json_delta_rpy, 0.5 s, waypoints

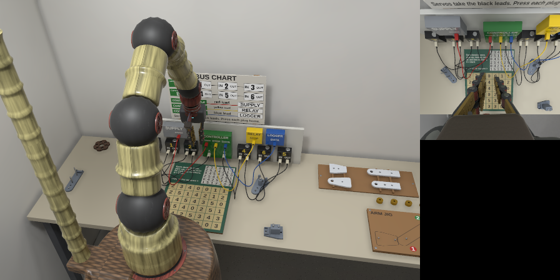R 621 63 260, 16 2 -99, 13 -99 0, 21. Base. Camera -543 -373 1264, 74 24 -63, 27 -96 -5

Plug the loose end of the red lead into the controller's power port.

{"done": true}
